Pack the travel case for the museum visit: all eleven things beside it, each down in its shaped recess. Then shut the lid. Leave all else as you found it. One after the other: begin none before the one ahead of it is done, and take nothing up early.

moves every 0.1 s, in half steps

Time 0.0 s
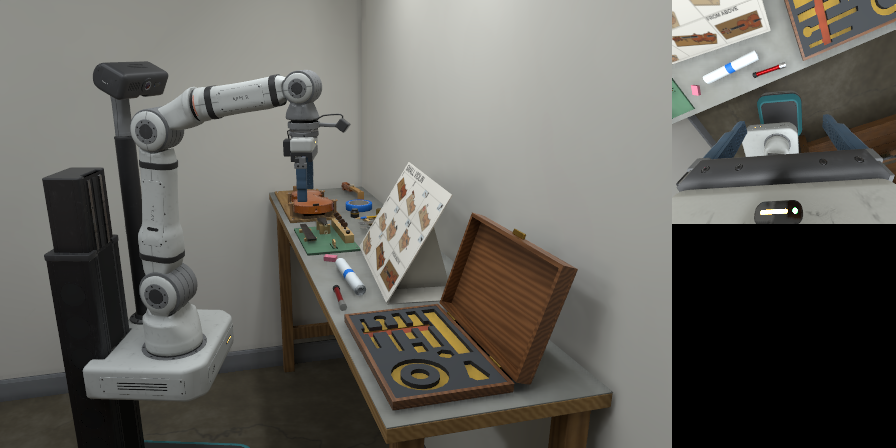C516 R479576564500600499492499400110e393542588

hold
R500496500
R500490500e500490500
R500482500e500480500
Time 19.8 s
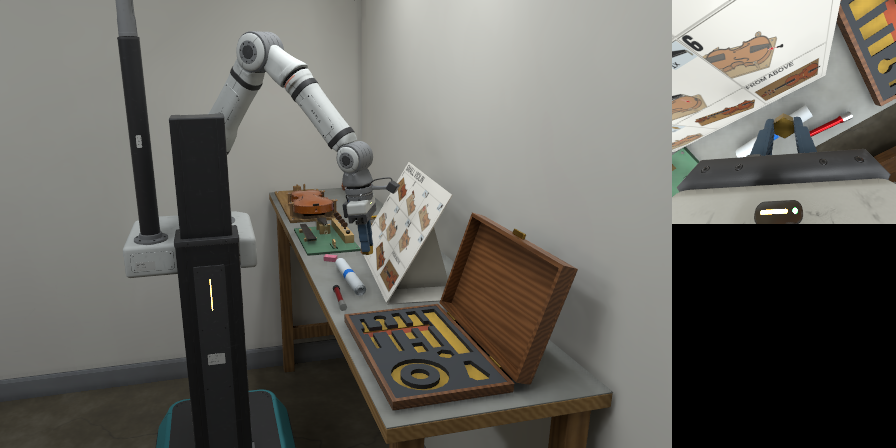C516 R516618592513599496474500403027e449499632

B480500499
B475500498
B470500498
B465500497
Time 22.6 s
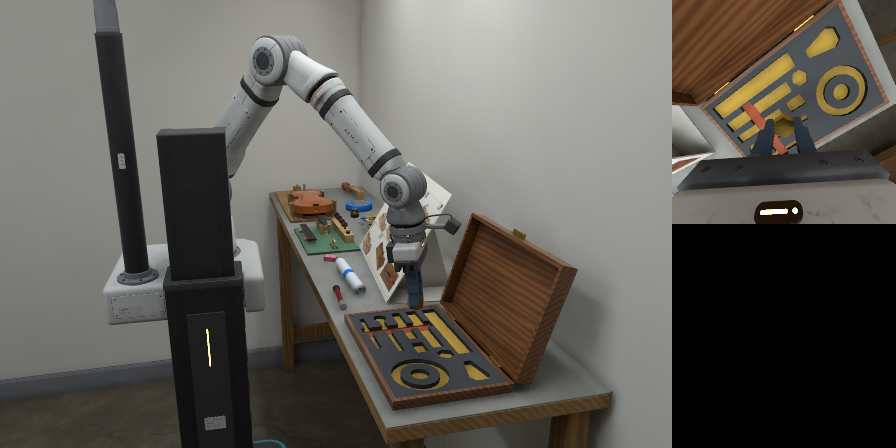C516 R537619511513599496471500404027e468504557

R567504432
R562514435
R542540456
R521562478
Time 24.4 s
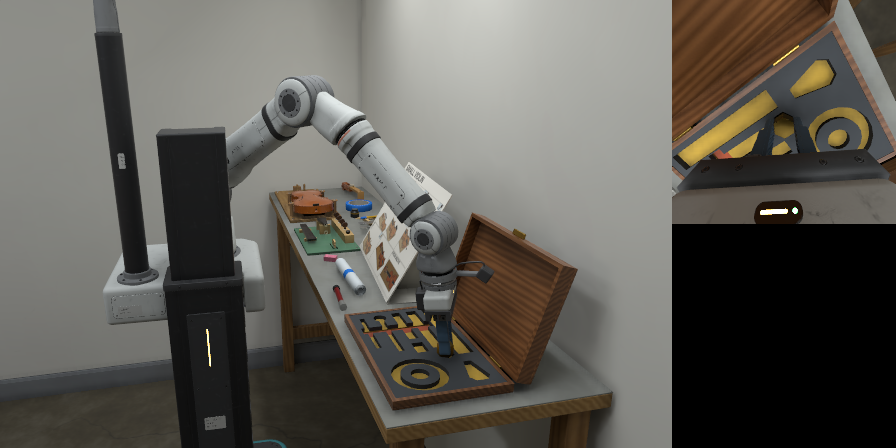C516 R548637499513599496471500404027e481524545

R498510502
hold
hold
hold
R498500500500500500510
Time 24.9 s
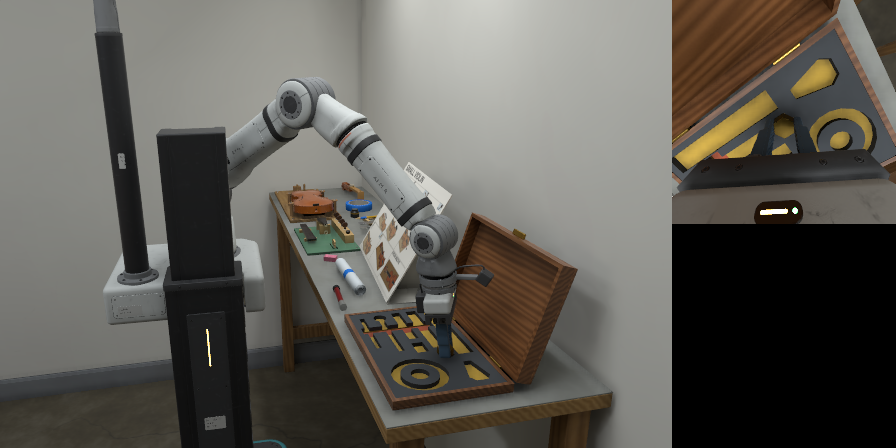C516 R549639499514599496471500404027e481524545

R498500500500500500506
hold
hold
hold
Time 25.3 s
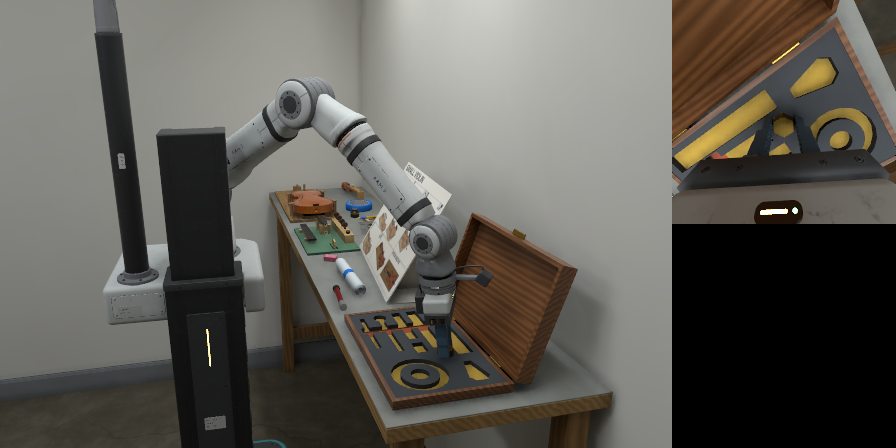C516 R548639499514599496471500404033e481524545

hold
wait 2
R502472502
R499442504500500500511
R490422518
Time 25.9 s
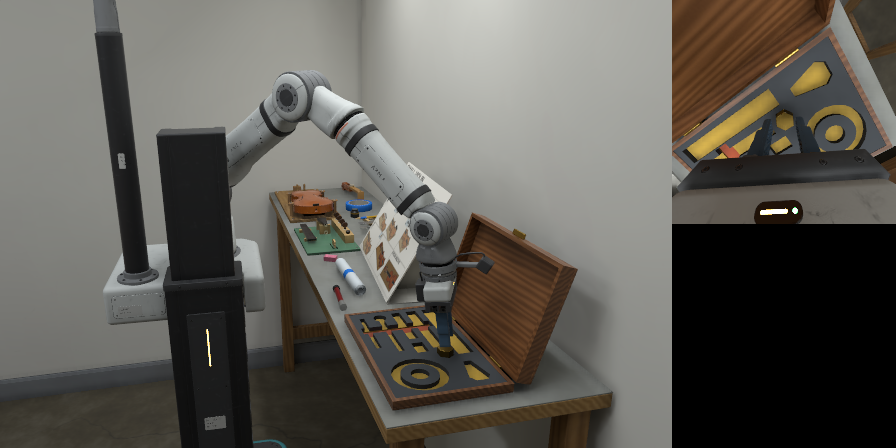C516 R548631500514599496471500404033e480521546

R482420537500498500500
R468444565500496500500
R458476587500494500500
R454494597500494500500
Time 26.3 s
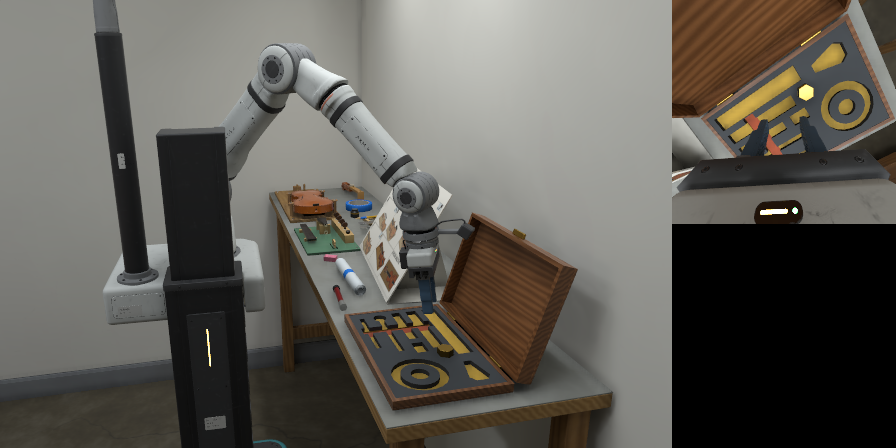C516 R541621515514599496474500403044e472508556

R452498596500492500500
R452498596500492500500
R451498598500494498500
R451500598500494498500
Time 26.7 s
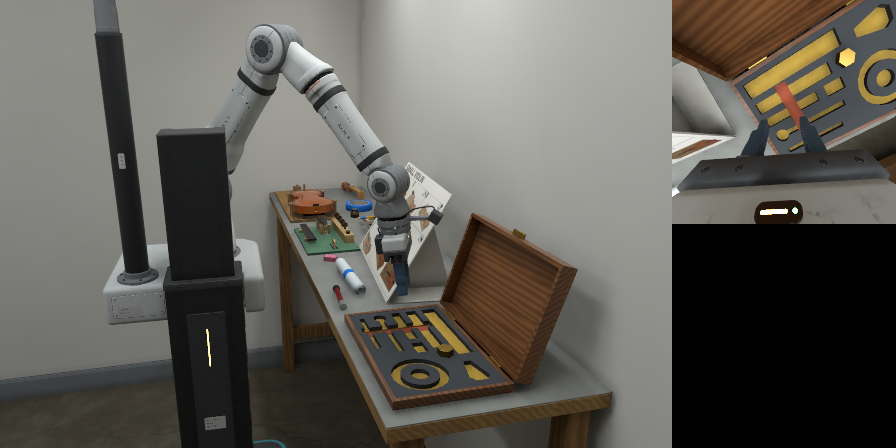C516 R531621537516599496479500402044e465498567

R452500596500492500500
R452498596500492500500
R452498596502492500500
R452500596502492500500
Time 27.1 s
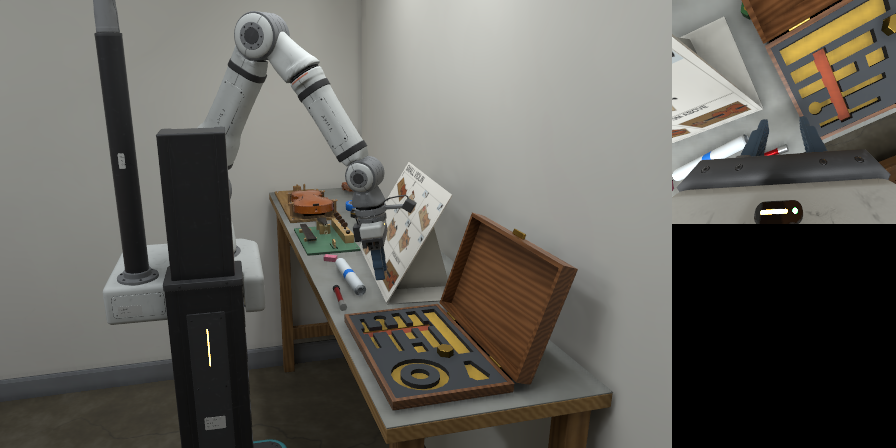C516 R520621558516599497485500401044e457491578

R454500597500494498500
R457498599500494498500
R457498601500492500500
R461500600500492500500
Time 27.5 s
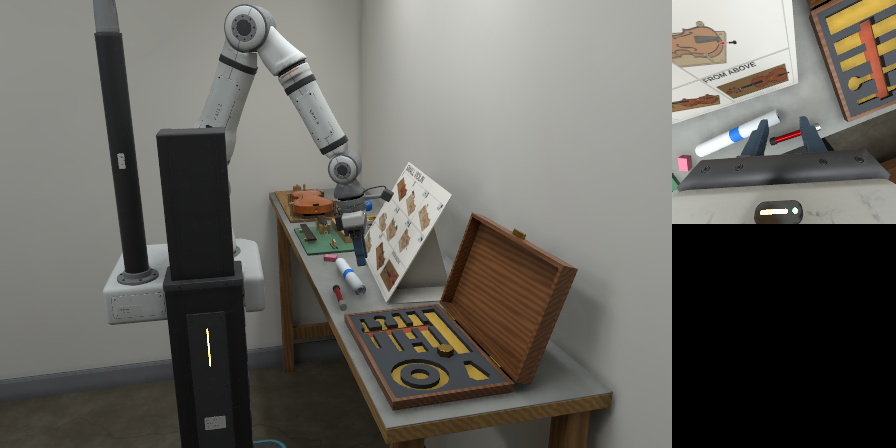C516 R511621580518598497490499400044e450487588

R463500601502492498500
R465500603502492498500
R468498604502492500500
R470500604502494500500
